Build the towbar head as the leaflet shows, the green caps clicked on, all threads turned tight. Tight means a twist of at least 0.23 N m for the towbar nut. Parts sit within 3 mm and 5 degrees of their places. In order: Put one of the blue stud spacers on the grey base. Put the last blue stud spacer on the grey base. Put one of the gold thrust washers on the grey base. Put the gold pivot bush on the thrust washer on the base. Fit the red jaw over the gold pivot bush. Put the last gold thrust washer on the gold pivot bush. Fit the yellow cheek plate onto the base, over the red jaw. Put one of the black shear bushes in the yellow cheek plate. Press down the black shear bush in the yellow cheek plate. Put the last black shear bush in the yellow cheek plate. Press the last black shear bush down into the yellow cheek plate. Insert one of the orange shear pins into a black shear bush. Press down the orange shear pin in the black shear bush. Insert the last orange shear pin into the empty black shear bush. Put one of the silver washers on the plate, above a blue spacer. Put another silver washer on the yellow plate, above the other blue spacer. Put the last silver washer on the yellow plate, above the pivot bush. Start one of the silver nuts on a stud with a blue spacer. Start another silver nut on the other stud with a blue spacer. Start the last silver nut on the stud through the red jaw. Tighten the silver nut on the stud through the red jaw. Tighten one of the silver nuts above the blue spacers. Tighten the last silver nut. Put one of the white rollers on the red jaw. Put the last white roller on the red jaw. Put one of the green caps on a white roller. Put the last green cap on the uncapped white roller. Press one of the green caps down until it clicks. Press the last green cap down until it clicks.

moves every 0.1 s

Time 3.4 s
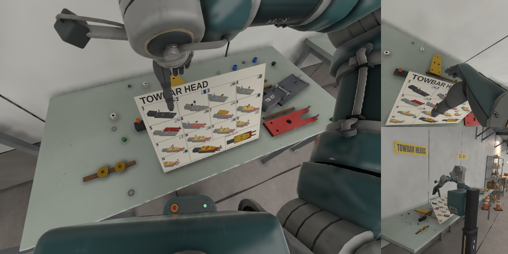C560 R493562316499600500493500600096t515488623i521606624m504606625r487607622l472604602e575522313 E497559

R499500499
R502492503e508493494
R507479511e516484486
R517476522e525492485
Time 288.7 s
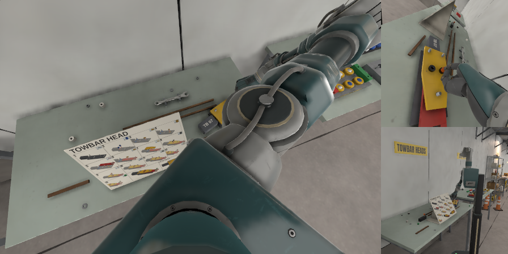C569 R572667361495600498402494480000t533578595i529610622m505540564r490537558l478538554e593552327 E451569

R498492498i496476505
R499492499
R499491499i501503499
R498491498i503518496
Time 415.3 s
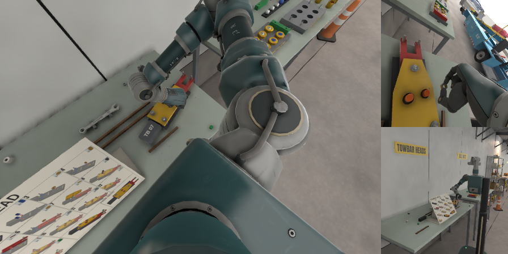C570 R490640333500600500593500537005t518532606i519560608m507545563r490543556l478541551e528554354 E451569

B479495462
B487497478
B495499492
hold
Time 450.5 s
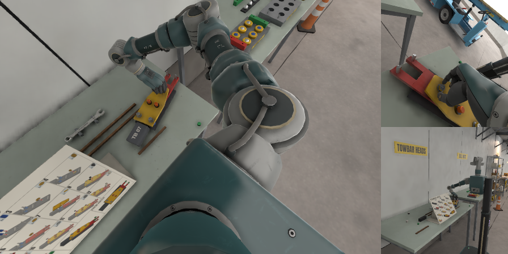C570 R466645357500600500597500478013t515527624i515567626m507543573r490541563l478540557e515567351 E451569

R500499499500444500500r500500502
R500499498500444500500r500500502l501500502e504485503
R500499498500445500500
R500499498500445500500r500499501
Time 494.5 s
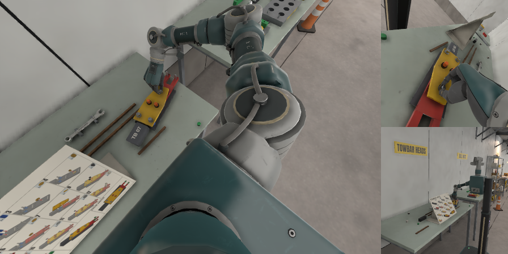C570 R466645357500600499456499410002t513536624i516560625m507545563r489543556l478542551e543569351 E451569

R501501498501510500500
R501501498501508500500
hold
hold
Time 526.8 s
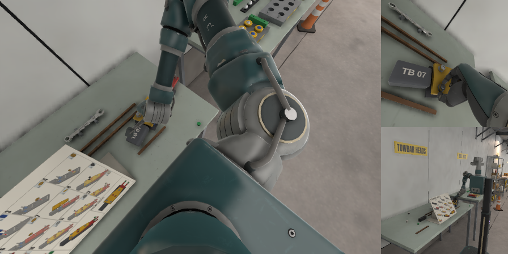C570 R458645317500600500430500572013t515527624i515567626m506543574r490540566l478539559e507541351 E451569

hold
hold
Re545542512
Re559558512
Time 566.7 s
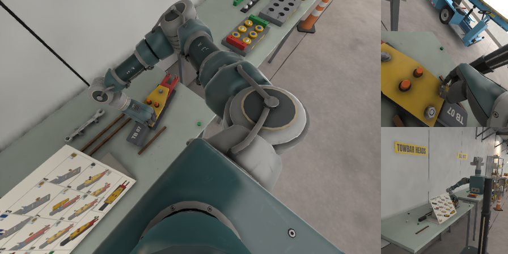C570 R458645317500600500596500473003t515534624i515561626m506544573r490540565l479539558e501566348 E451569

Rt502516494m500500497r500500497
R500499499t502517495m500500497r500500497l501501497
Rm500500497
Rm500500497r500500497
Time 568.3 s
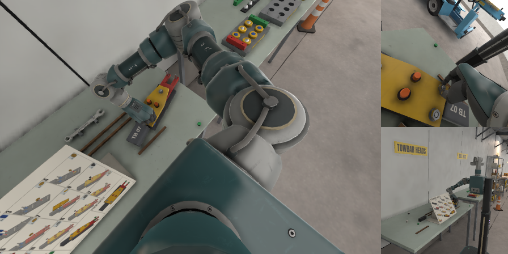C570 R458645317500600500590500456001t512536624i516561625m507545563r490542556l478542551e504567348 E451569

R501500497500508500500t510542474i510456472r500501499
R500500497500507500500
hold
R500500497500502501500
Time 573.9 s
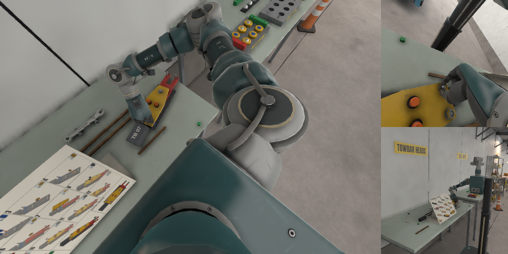C570 R458645317500600500543500410002t511536624i516560625m507545563r490543556l478542551e517568351 E451569

hold
Rt511525490i503477491
Rt500499500i500499500
Ri500501500
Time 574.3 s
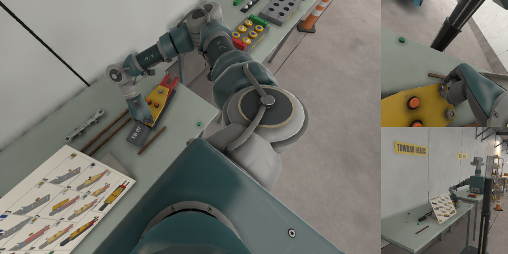C570 R458645317501600500543499410004t510534624i516561625m507545563r490543556l478542551e517568351 E451569

Rt501499500i501502500
Rt501499500i500502500
Rt501498500i500502500
Rt502490500i499509500m500499504r500500503l500498502
Rt504489500i499510500m500498507r500499503l501497503
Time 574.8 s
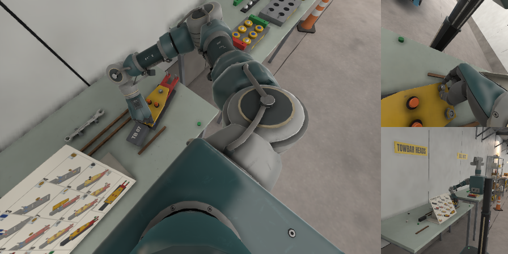C570 R458645317500600500543500409009t511530624i516565625m507545564r490543556l478542551e518568351 E451569

Rt505490500i499510499m500498508r500498507l501498506
Rt504494500i499502500m500500506r500499504
Rt504497500i500497500m500501504l500500503
Ri500495500r500500502l500500502
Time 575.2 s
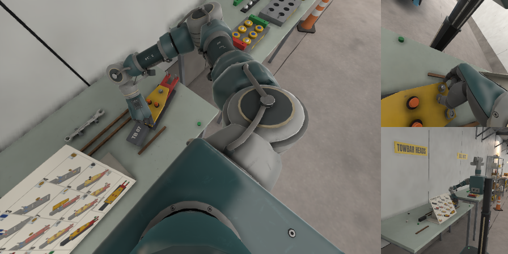C570 R458645317500600500542500409022t516521624i515573625m507543572r490541562l479539557e518568351 E451569

Rt501500501i500496500m500500502l500500502
Rt500502501r500500502
Rt499502501r500500502l500500502
Rt499503500
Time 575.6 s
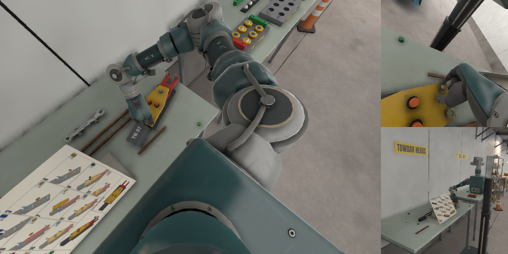C570 R458645317500600500542500409019t517522625i515569625m507543574r490541565l478539560e518568351 E451569

Rt498503500
Rt498504500r500499501
hold
Rt498503499
Rt498503499
R500500498t499504499i500498500
R500498498t501510498i501491498m500500498r500500499l501500498
R499491499500499500500t502518495i503482495m500500497r500500497l501500497e498494501
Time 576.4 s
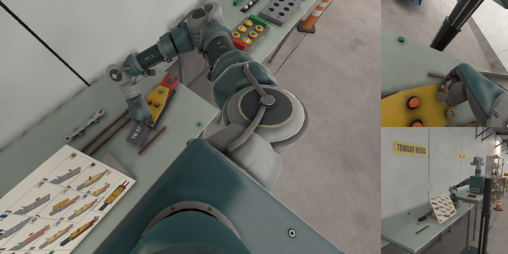C570 R458645317500600500543500409011t515529624i515566625m507543574r490540566l478539560e518568351 E451569

R497481500500496500500t502522493i503478493m500500497e497488502
R491477502500492500500t499493502i499506502m499500502r500500501l500500501
R482481506500487500500m499500502
R475488509500484500500i498513503m500500502
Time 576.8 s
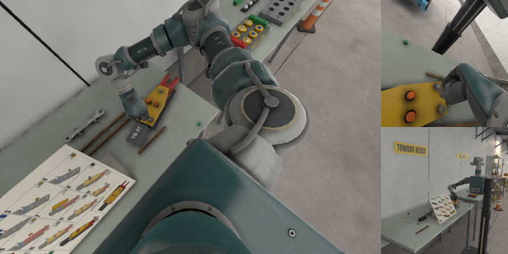C570 R454637319500600500552500415005t515533623i516562625m506543573r490540565l479539559e513564351 E451569

R472494510500483500500m500500501
R475501509500484500500
R482509506501486500500
R490511503501490500500
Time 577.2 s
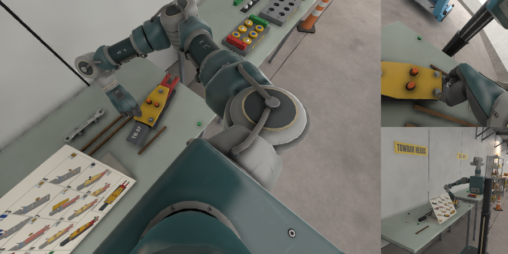C570 R444637323500600500570499429013t515527625i515567625m506543574r490540566l479539559e500564347 E451569

R496506501
hold
R500500498
R500500498
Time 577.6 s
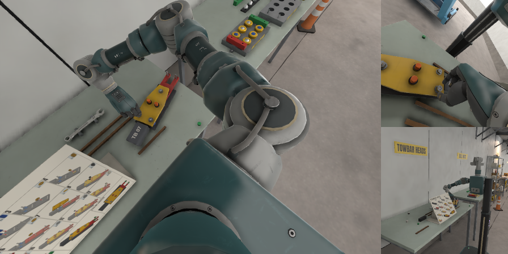C570 R443639323500600500573500432013t515527625i515567625m506543574r490540566l479539559e498565346 E451569

hold
hold
R500503498
R501506498
R501507498
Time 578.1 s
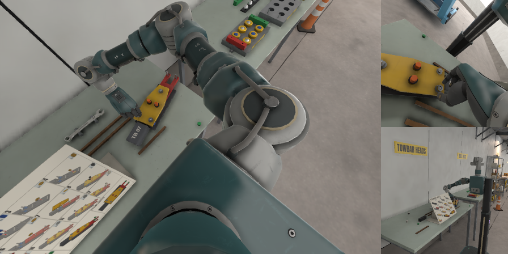C570 R443641323500600500573500432013t515527625i515567625m506543574r490540566l479539559e497566346 E451569

R501507498
R501507498
R501506499500496500500
R500504499500478500500
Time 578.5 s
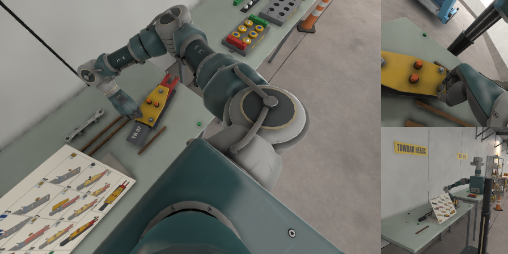C570 R443644323500600500575500433013t515527625i515567625m506543574r490540566l479539559e497567345 E451569

R500501498500459500500
R499499497500449500500
R499499498500447500500
R500499498500447500500e486486494
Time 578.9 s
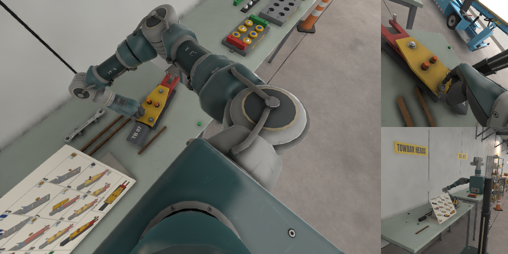C570 R443644323500600500600500494013t515527625i515567625m506543574r490540566l479539559e489565342 E451569

R500499499500447500500
R500499498500447500500
R501499498500447500500
R501499498500447500500
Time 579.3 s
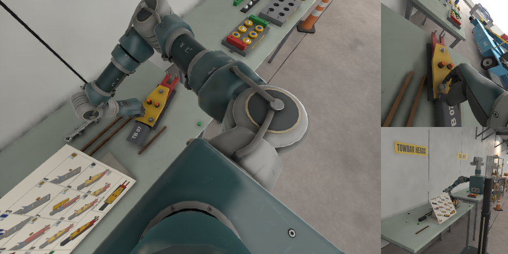C570 R443644323499600500575500566013t515527625i515567625m506543574r490540566l479539559e487559341 E451569

R501500498500447500500
R500500498500447500500
R500499499500447500500
R500499499500447500500e527486514
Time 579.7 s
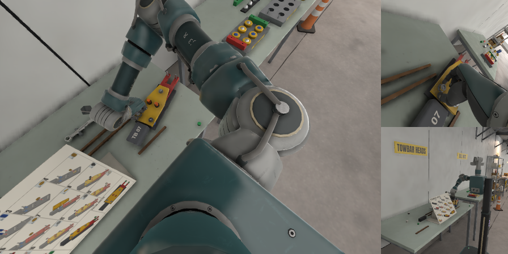C570 R444644323500600500507500600013t515527625i515567625m506543574r490540566l479539559e491551345 E451569

R500499499499448500500e537491517
R501500498499448500500e551505520
R501500499500447500500
R501500499500447501500
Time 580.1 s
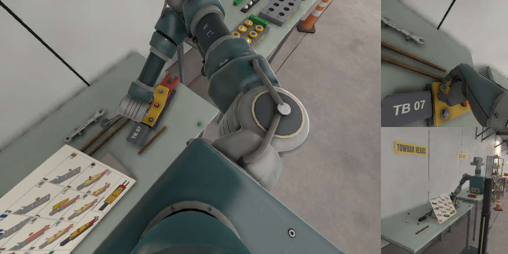C570 R444644323501600500436501577013t515527625i515567625m506543574r490540566l479539559e509549351 E451569

R499499500500447501500
R500500500499447500500e558513508
R500500500499450500500e552520506
R501499503499467502500
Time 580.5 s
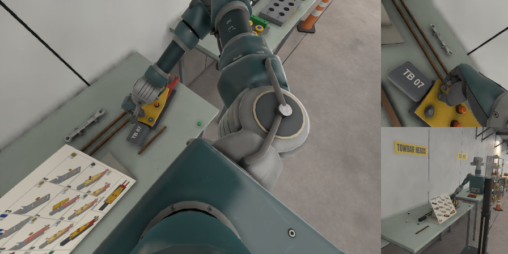C570 R444645322502600500401502512013t515527625i515567625m506543574r490540566l479539559e527550354 E451569

R498498502500487502500
hold
hold
hold
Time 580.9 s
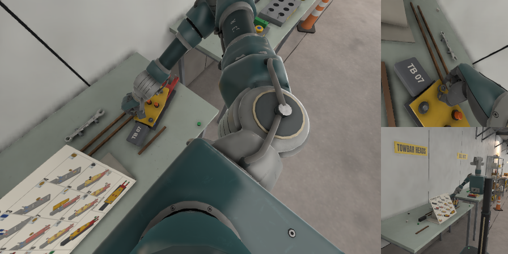C570 R444645323500600500400500500013t515527625i515567625m506543574r490540566l479539559e529550354 E451569

hold
hold
R500499499
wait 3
Rt500506500i500496500
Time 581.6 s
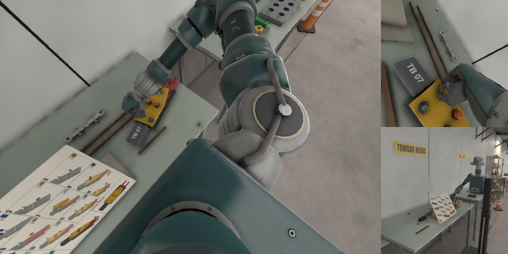C570 R444644323500600500400500501013t515527625i515567625m506543574r490540566l479539559e529550354 E451569

hold
R500499499t500506500i500496500e503503500
Rt500505500i500496500
Rt500500499i500496500
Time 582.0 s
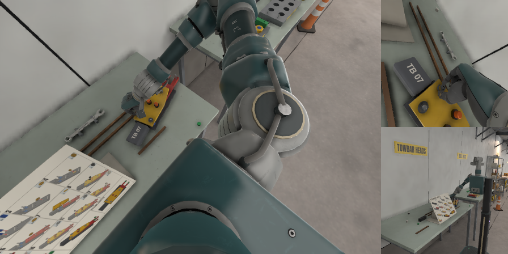C570 R443644323500600500400500501006t515532625i515563625m506543574r490540566l479539559e529550354 E451569

Ri500497500
R500500499t501508498i501494498m500500499
Rt502516496i502489496m500500497r500500497l500500498
Rt502520494i503485494l501500497
Rm500500497r500500497
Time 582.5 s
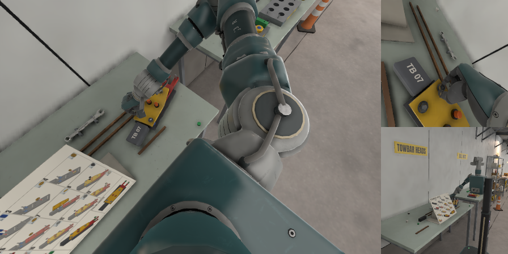C570 R444644323500600500400500501003t515534624i516561625m506543572r490540564l479539558e530550354 E451569

Ri502485494m500500497r500500497l501501497
Rm500500497r500500497
R500500498500510500500m500500497l500500498
R500500498500529500500m500500497r500500497l500500498
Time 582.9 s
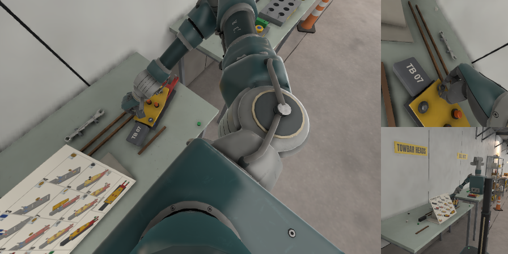C570 R444644323500600500400500506003t515534624i516560625m506544569r490540560l479540555e530552354 E451569

R500499499500545500500
R500499499501552500500m500500497r500501497l500501498
R499499498501554500500e464522495
R499499498502555500500m500500497l500501498
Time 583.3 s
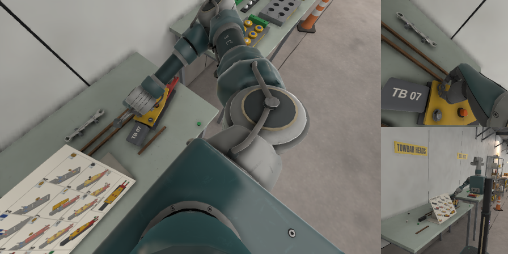C570 R443644323500600499427501569003t515534624i516561625m506544565r490540557l479541552e523564353 E451569

R499499499502555500500
R499499499501554500500m500501498r500501499l500501499
R499499499501554499500e457510486
R499499499501554499500e452491486
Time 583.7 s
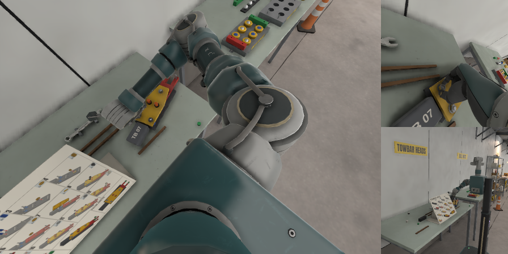C570 R443644323500600499498501600003t514534624i516561625m506545563r490541556l478542551e505572348 E451569

R499499499501554499500r499502499e453479486
R499499499501554499500e460474487
R500499499500555499500e465471487
R500499500500555500500e477482490
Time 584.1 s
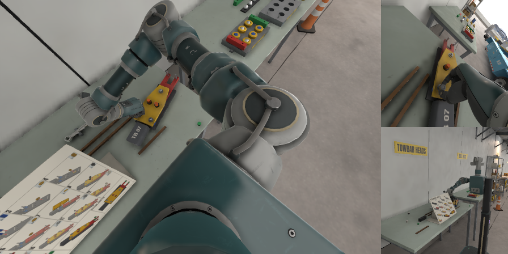C570 R444644323500600500569500572003t514534624i515561625m506545563r490543556l478542551e489562342 E451569

R500499500501555500500
R500499500500554500500e497502498
R500499500500554500500
R500499499500554500500t504517495
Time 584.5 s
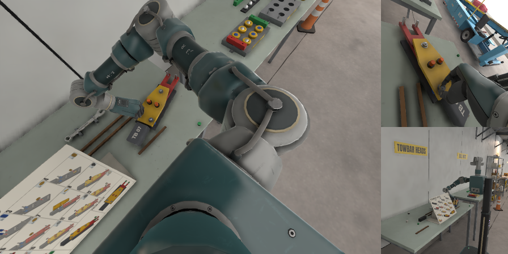C570 R444645323500600500600500502003t514535624i515561625m506545563r490543556l478542551e487562341 E451569

R501499499500554500500e518508509
R501499499501554500500
R501500499501554500500
R501500500500554500500
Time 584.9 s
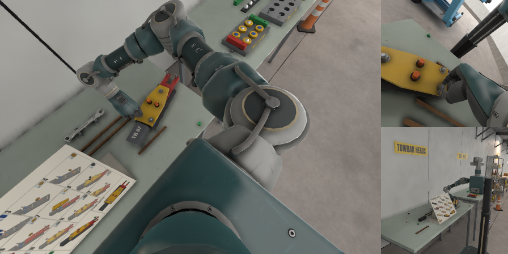C570 R444644323500600500572500430003t516534625i515561625m506545563r490543556l478542551e497565346 E451569

R501500499500554500500
R502500499501554500500
R502500499501554500500
R502500498501554501500
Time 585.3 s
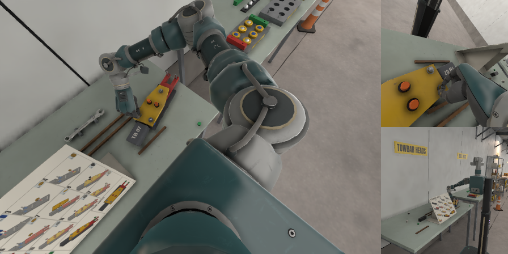C570 R444644323501600500501500400003t515535624i515561625m506545563r490543556l478542551e514566351 E451569

R502500498501554501500
R501500498501553501500
R501500497501546501500
R501500497500527501500
